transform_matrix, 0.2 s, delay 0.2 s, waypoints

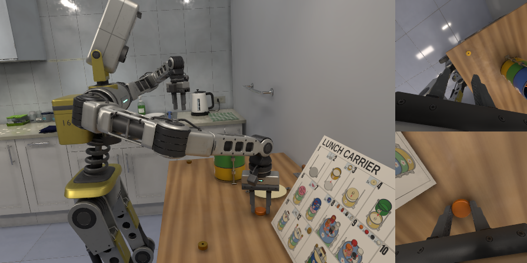R 550 -267 20, 0 0 -100, -96 29 0, 35. L 310 280 279, 1 0 -100, 72 -69 0, 43. Base. Camera 330 -1062 481, 4 97 -24, 100 -6 -6
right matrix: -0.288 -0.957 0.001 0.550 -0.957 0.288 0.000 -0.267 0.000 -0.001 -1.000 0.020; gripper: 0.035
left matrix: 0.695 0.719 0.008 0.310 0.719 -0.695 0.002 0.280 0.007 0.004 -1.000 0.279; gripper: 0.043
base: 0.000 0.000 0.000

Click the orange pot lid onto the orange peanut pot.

right matrix: -0.294 -0.956 -0.002 0.547 -0.956 0.294 -0.006 -0.267 0.006 0.000 -1.000 0.031; gripper: 0.025
left matrix: 0.689 0.725 0.002 0.310 0.725 -0.689 -0.004 0.280 -0.001 0.004 -1.000 0.279
